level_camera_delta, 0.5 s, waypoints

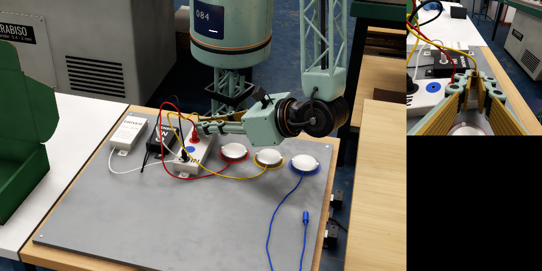R -1 798 1144, -76 42 49, 54 -1 84, 11. Base. Camera 853, -1 59 81, 100 1 0

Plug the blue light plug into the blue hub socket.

R503497498500500500511 B500500500
